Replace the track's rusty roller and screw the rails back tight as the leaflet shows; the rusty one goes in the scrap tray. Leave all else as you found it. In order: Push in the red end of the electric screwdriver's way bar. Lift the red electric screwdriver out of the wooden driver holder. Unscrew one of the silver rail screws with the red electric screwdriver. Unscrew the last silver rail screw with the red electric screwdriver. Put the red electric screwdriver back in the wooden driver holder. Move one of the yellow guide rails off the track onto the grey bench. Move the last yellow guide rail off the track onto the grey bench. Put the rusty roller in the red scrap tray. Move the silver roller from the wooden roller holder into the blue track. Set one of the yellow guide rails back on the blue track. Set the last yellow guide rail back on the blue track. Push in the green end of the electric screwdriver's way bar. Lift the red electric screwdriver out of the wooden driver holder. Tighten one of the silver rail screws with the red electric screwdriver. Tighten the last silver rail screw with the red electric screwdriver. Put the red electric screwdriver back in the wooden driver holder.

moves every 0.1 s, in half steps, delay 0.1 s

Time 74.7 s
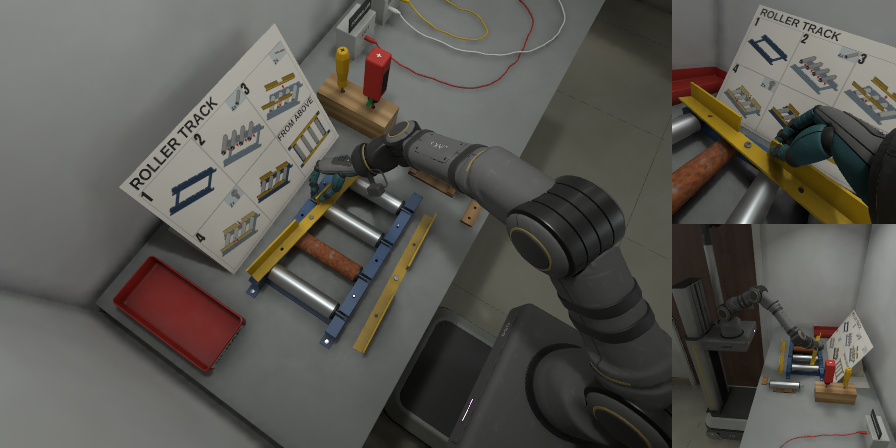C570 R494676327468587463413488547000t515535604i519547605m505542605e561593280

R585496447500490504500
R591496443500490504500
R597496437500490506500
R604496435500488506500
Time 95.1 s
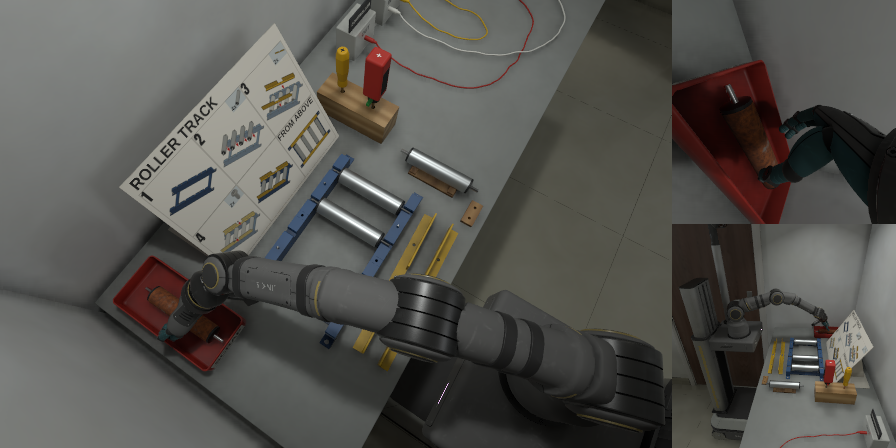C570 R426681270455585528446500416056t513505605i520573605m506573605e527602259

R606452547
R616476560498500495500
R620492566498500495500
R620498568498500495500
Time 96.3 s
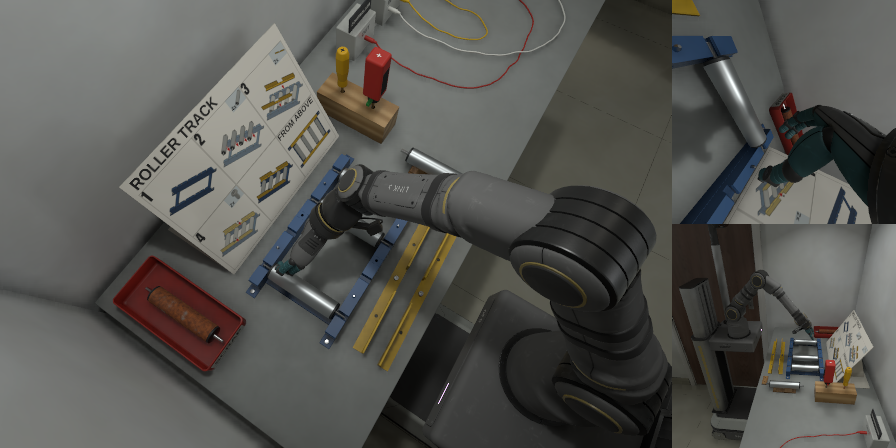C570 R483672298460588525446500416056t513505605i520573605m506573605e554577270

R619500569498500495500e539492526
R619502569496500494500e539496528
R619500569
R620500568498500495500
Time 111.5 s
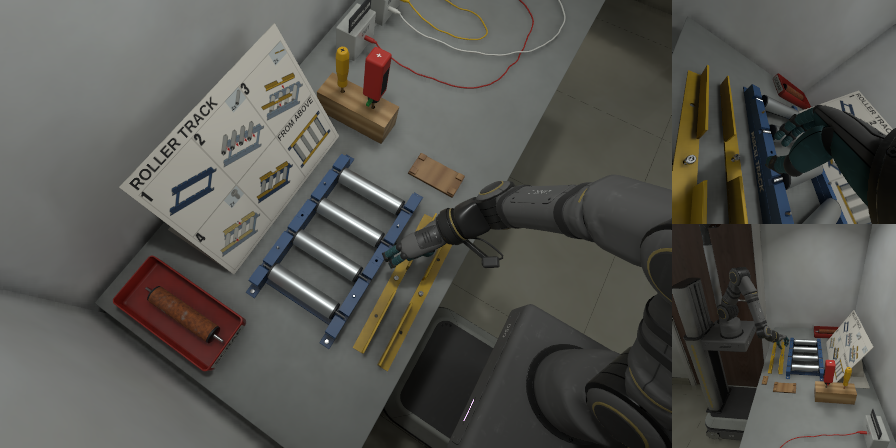C570 R534677295480598495404479482024t512521605i520558605m506558605e579570265

R543496510474538496500
R544498508474538496500
R544498508474538494500
R543502506474538494500
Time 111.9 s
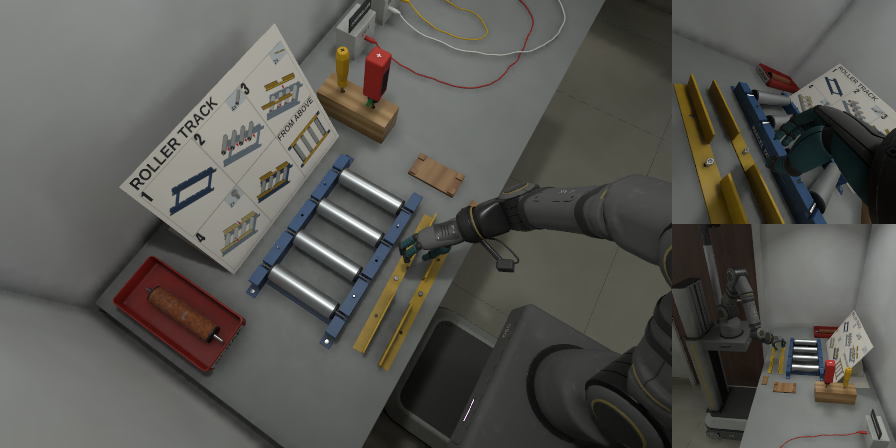C570 R541677296480597486402480504025t512521605i520558605m506558605e581570265

R541508505474538494500
R538516502475538497500
R531526497478534496500
R524532494482526497500
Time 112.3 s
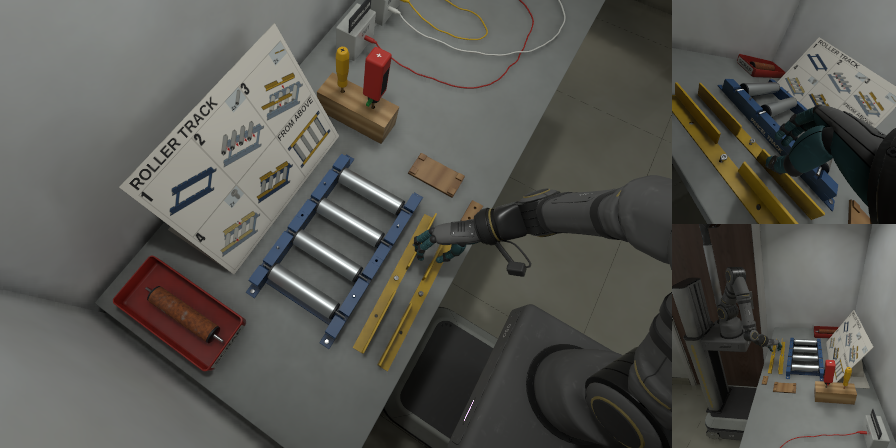C570 R548678296477595476406485529025t512521605i520558605m506558605e583570265

R516534491486520497500
R512530492492514499500
R507520494494508498500
R503512497496506499500
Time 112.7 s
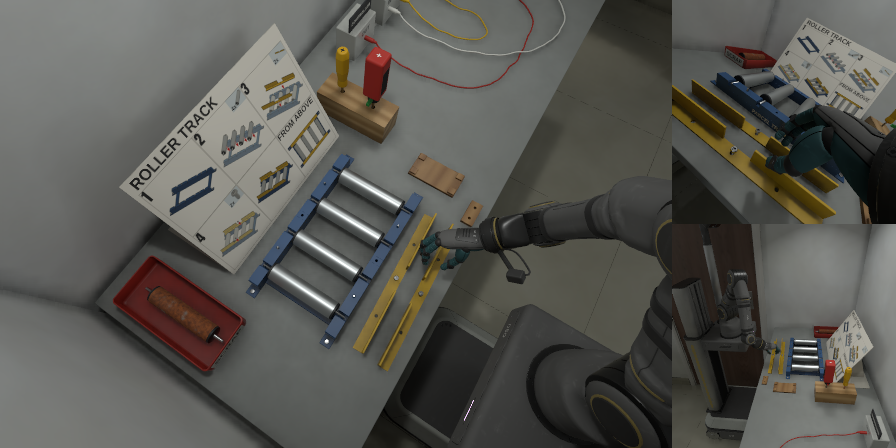C570 R551684294476593472410489541025t512521605i520558605m506558605e582572269

R501506498
hold
hold
hold
hold
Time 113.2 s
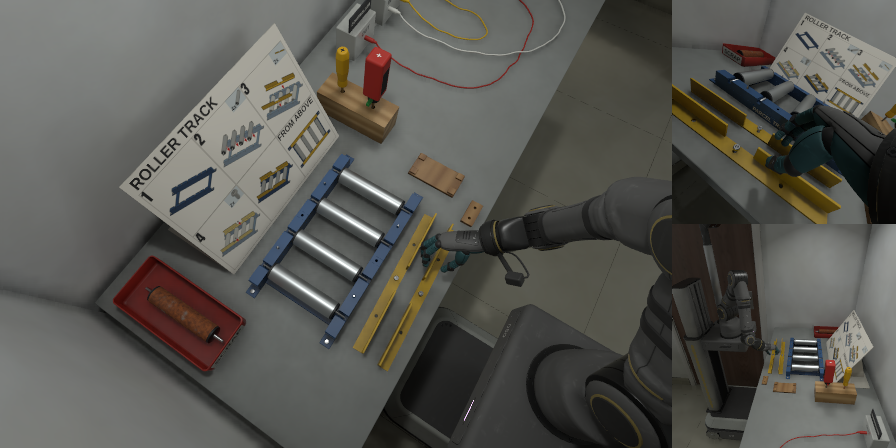C570 R551685294476593471410490543025t512521605i520558605m506558605e582573270

R496518494t500504500i500499500m500499500
R490534487t501509498i499496499m500497499
R487546484t500504499i500499500m500499500
R489544485t500499500i500499500m500499500
R491530490
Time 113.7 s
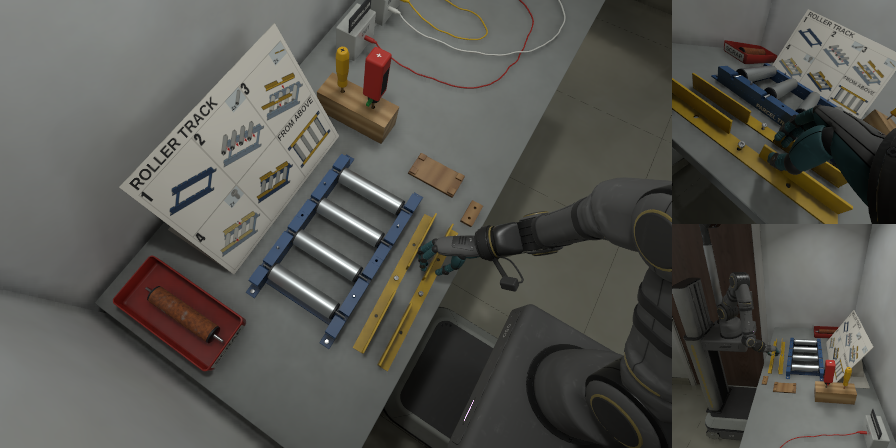C570 R550689292476593471410490543017t513527604i520556605m506556605e580576274

Ri500499500
R498504499
hold
hold
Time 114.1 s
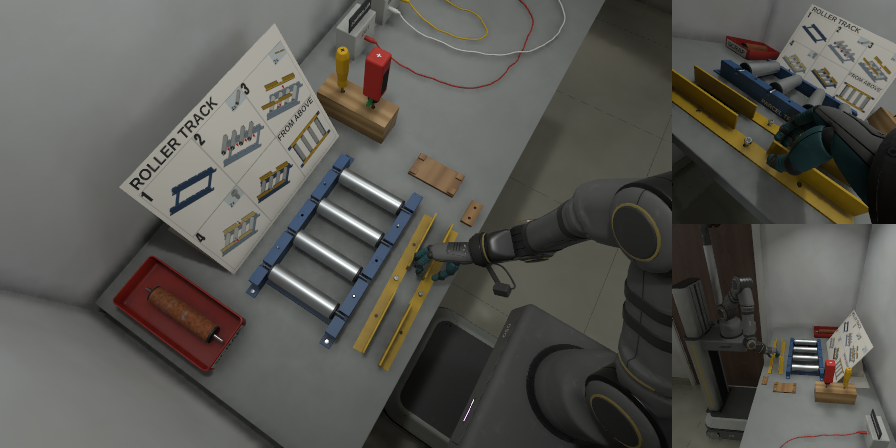C570 R549693291476593471410490543020t512523604i520556605m506556605e579578276

Rt500505500i500496500m500496500
hold
Rt500505500i500495500m500496500
Rt500504500i500495500m500496500
Rt500504500i500495500m500496500
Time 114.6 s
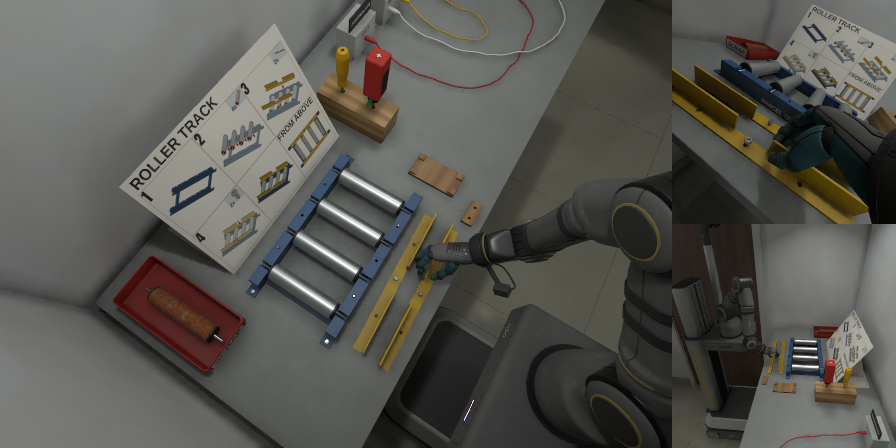C570 R549693291476593471410490543010t513528604i520551605m506552605e579578276

Rt500504500i500495500m500495500
Rt500505500i500501500m500495500
Rt500505500i500502500m500495500
Rt500500499m500495500
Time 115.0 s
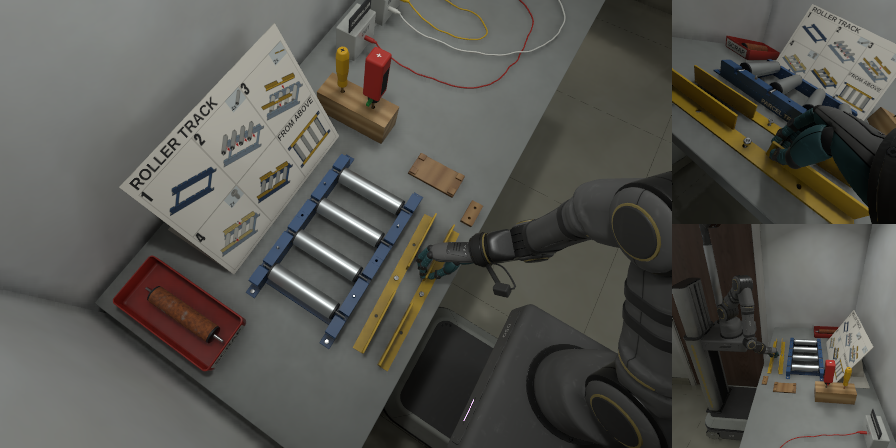C570 R549693291476593471410490543003t513532605i520548606m506547605e579578276

Rt501506498i499495499m500497499
Rt502519492i498488496m499492495
Rt504530484i497484493m498488491
Rt504531482i497485493m498486491
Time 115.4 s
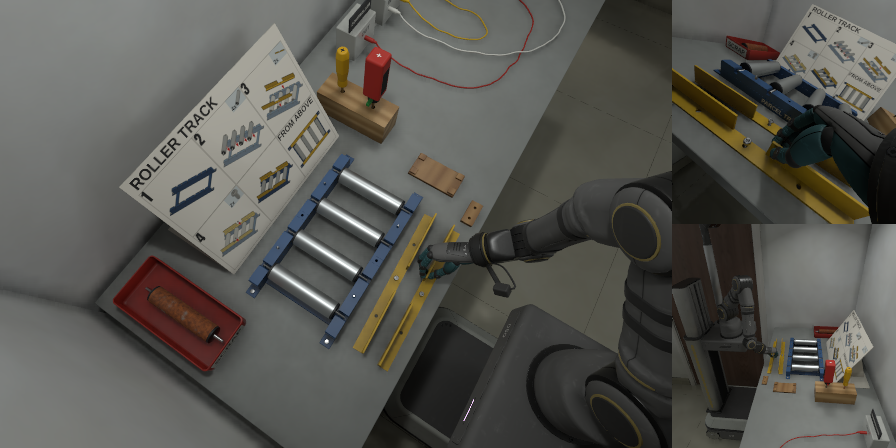C570 R549693291476593471410490543000t513533604i520547605m506545605e579578276

Ri496485493
hold
Ri497484493
Rt504529483
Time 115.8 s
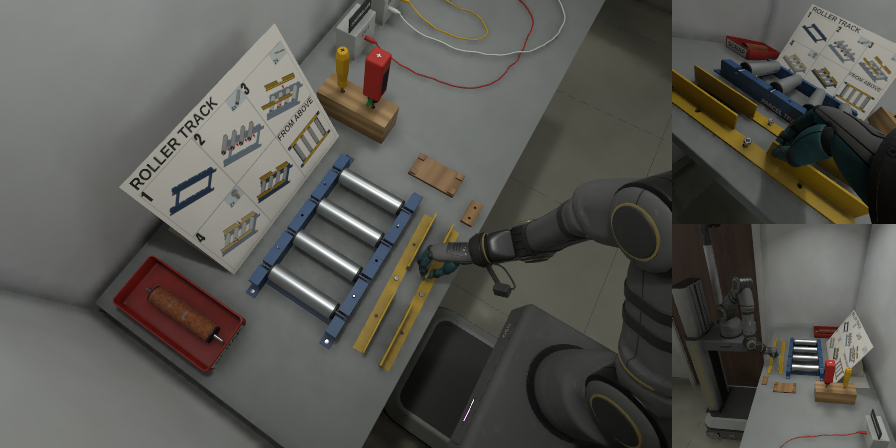C570 R549693291476593471410490543000t513535604i515546605m506545605e579578276

hold
Rt503529484i494483492
Rm498485491
Rt502530483i493485492
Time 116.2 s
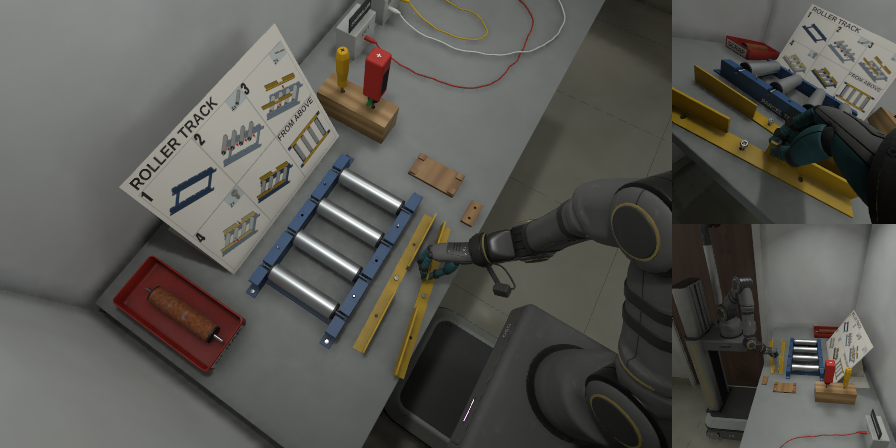C570 R549693291476593471410490543000t514535604i523544605m506545605e579578276

hold
hold
hold
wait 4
R499498502499502502500
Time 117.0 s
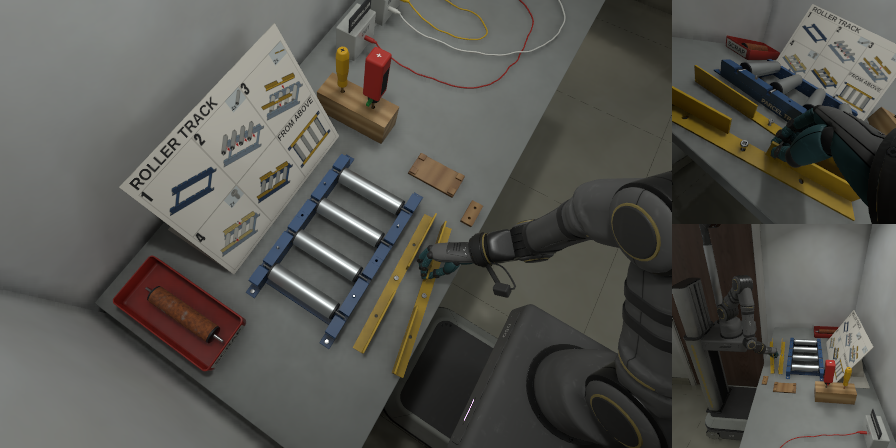C570 R549693291476593471410490543000t513535604i520545605m504545605e579578276

R499498502497502503500
R499496502494500504500
R501494503489500506500
R501484503486500508500
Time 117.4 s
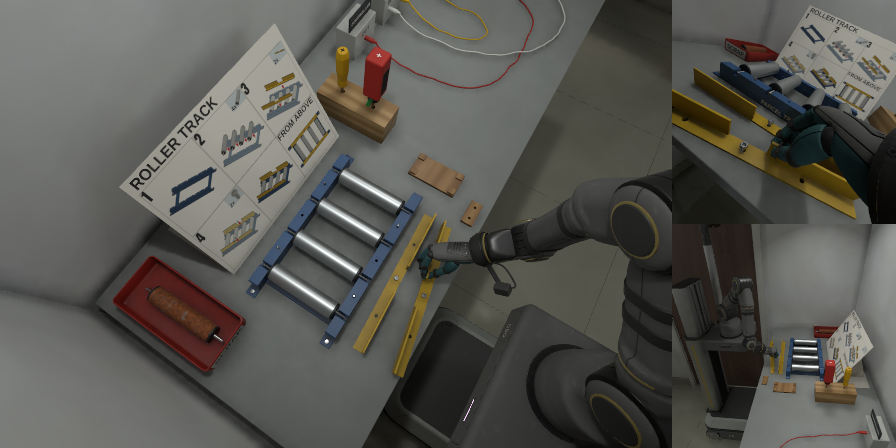C570 R549693291473591468411489544000t513535604i520545605m504545605e579579277

R501476503484500509500
R502466501489500506500
R501462503
R499462502
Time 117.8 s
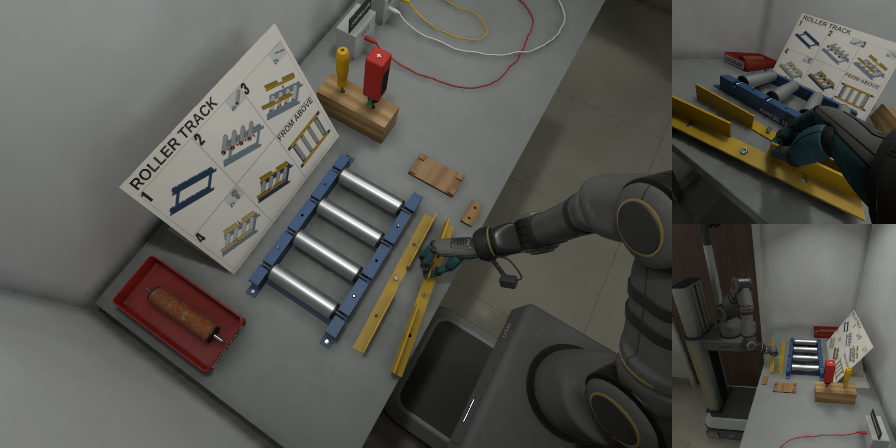C570 R549688291470588462411488545000t513535604i520545605m504545605e581577276

R500468500
R500478500
R500486500
hold
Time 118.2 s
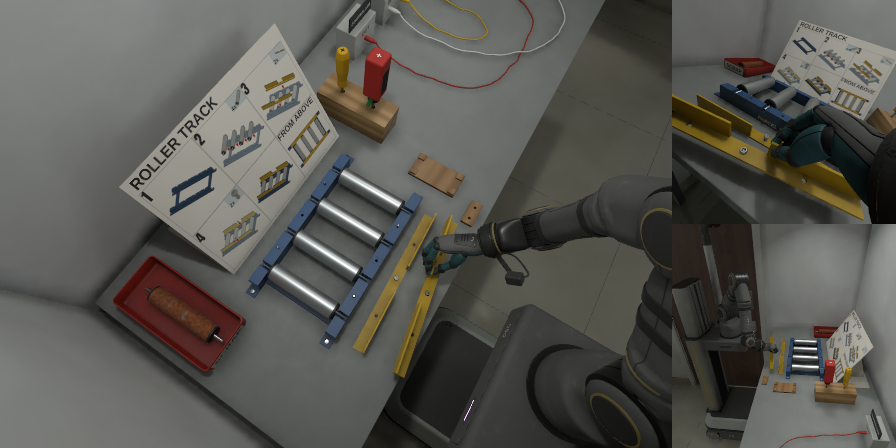C570 R549684291470588462411488545000t513535604i520545605m504545605e582574272

hold
hold
hold
hold
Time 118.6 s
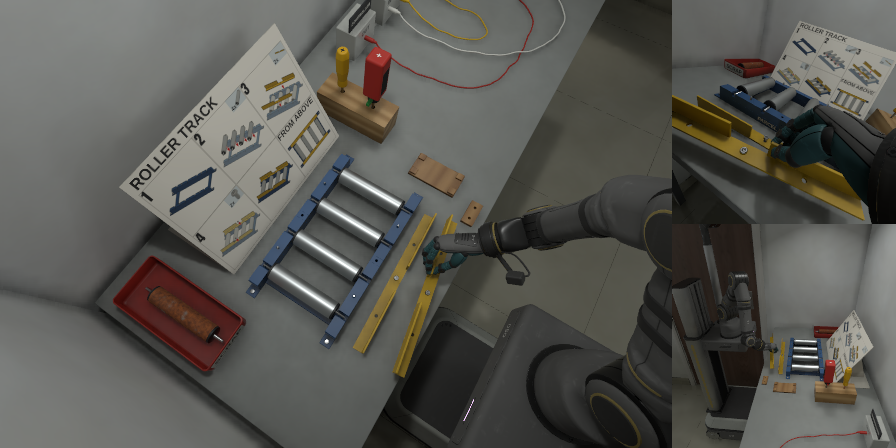C570 R549683291470588462411488545000t513535604i520545605m504545605e582574272

hold
R499498502
R500494500498502499500
R502490501498504499500
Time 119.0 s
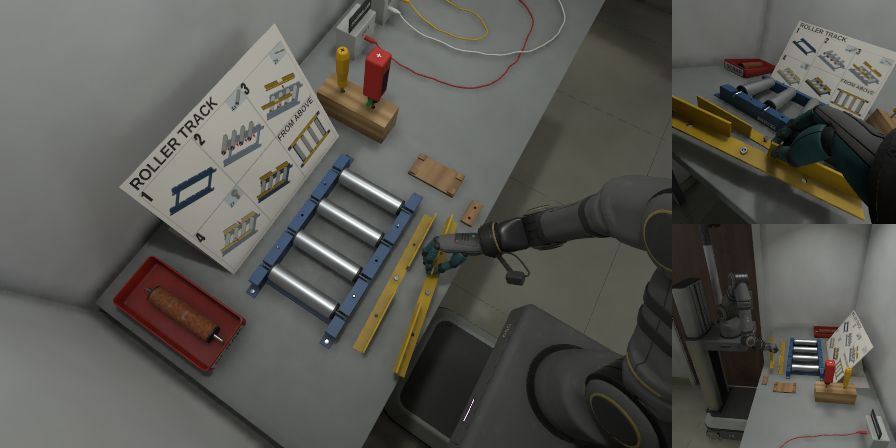C570 R549683291470587462411488545000t513535604i520545605m504545605e582574272

R503482499496508499500
R502476501496512499500
R502468501497516497500
R496462505497518497500
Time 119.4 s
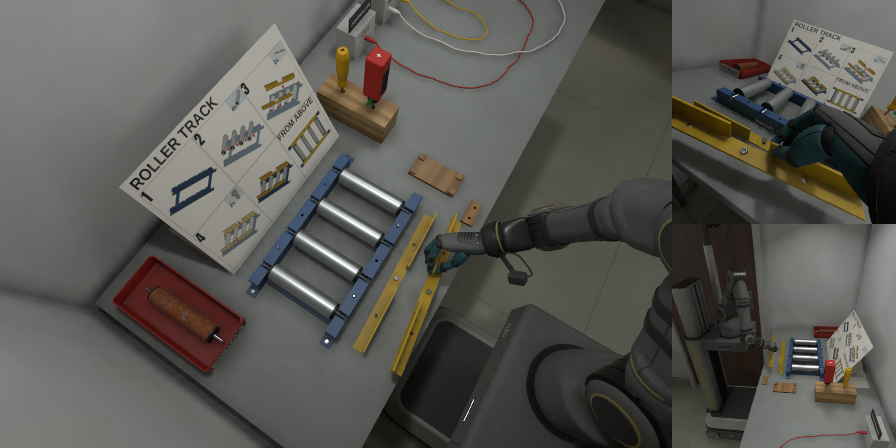C570 R549680291468587463414490549000t513535604i520545605m504545605e583572269

R476464518496516494500
R452470535495514496500
R427482549
R413490559
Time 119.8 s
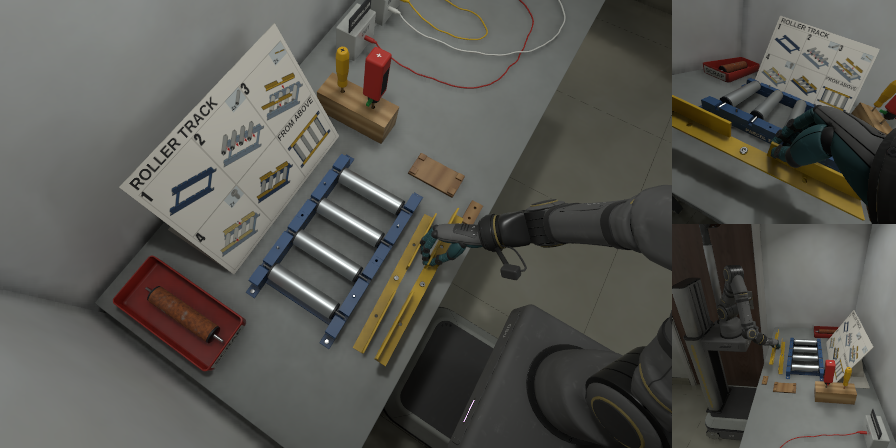C570 R544675294468587464418494557000t513535604i520545605m504545605e585568263

R403496563500502500500
R395498567
R392498570
R388498573
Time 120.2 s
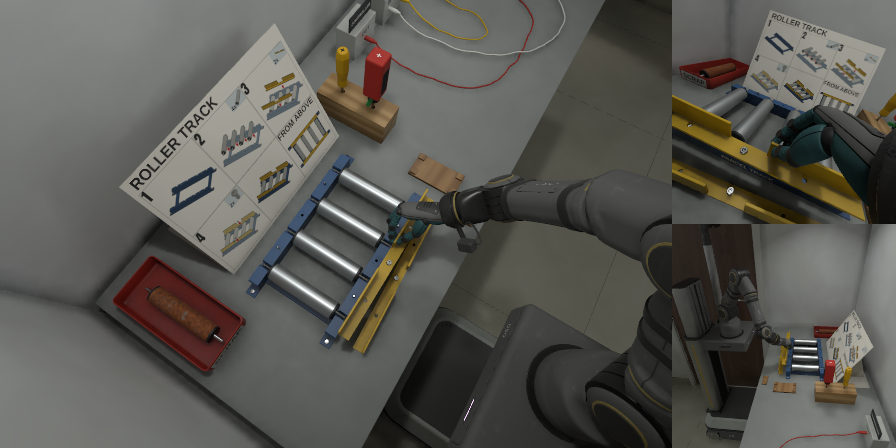C570 R528674305468587464419494558000t513535604i520545605m504545605e578571266

R388498573
R391500572
R397498567
R402500565
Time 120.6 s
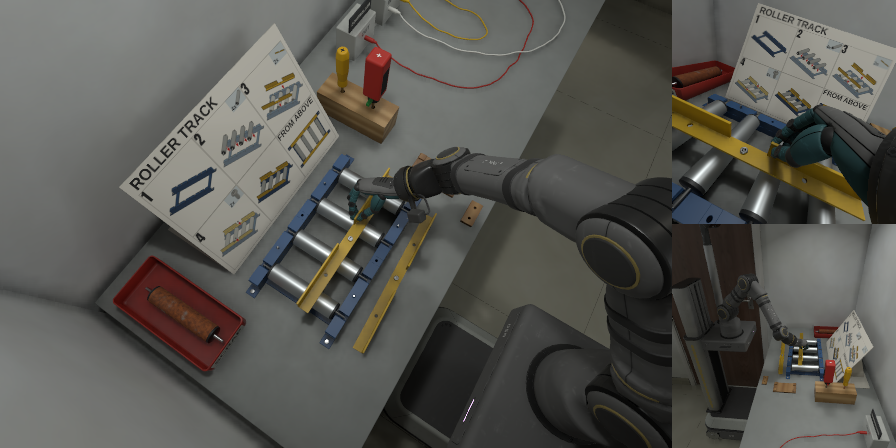C570 R509674318468587463419494558000t513535604i520545605m504545605e570579272

R410498560
R417500554
R428502547
R437504540
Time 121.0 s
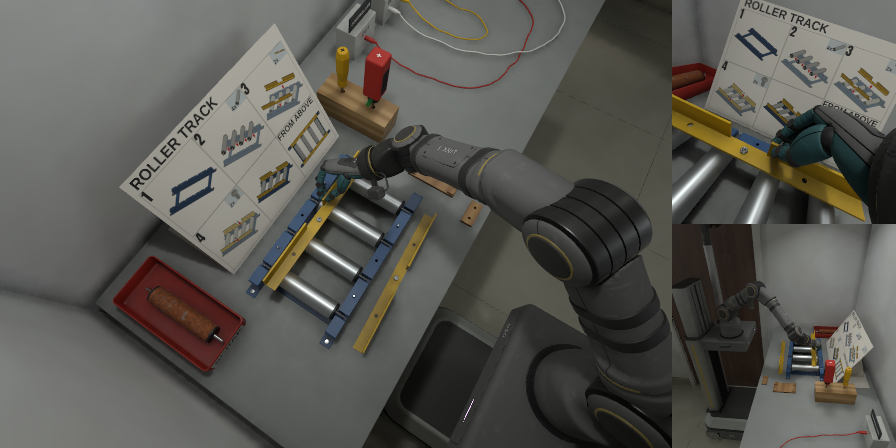C570 R494674328468587464419494558000t513535604i520545605m504545605e562588277

R454512531
R470520523
R484522513
R495520507
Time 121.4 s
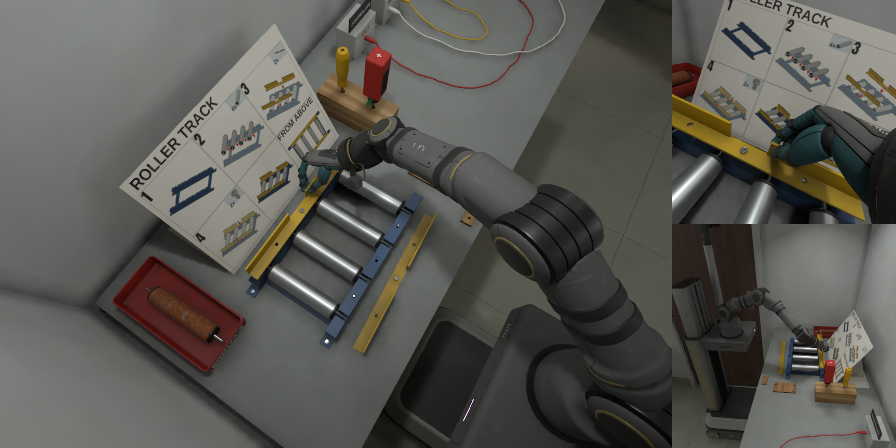C570 R485677333468587464419494558000t513535604i520545605m504545605e557598280

hold
R502506501
hold
hold
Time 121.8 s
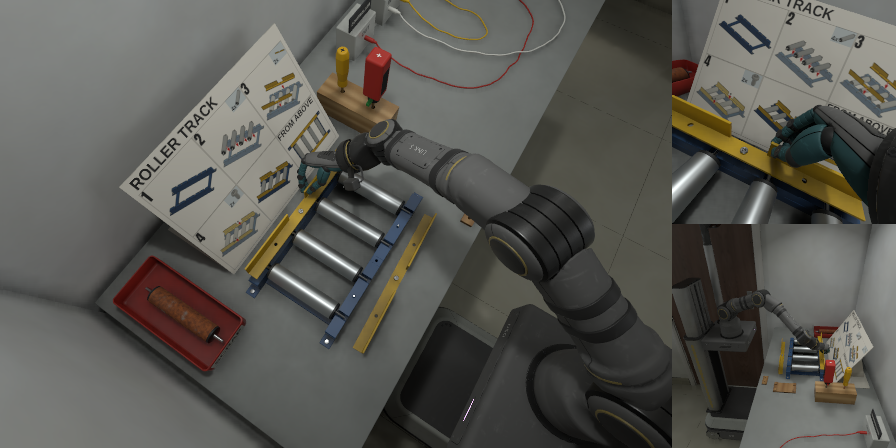C570 R485679334467587464419494559000t513535604i520545605m504545605e557599280

hold
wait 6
R503498499501500498500
R501498498501498496500
R500500500
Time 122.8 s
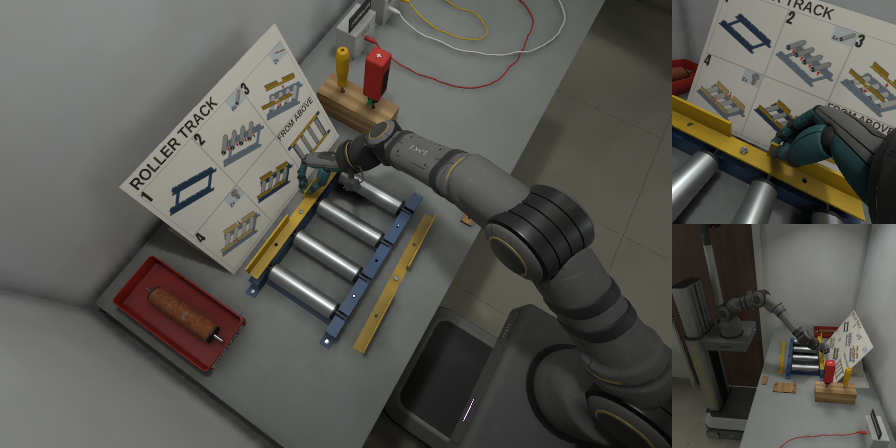C570 R486679334467588464419494559000t513535604i520545605m504545605e557599280

R500502500
R500506500
R500508500
R500508500
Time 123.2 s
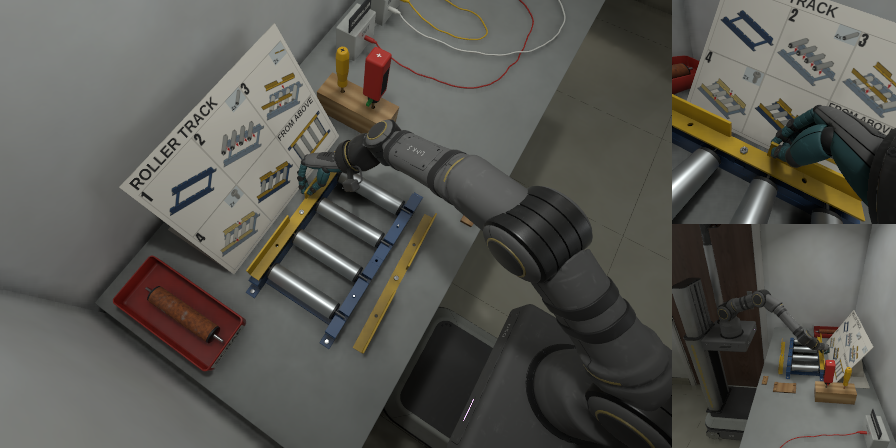C570 R485680333469588465419495558000t513535604i520545605m504545605e556600280

R502508501
R502506501
R502506501
hold
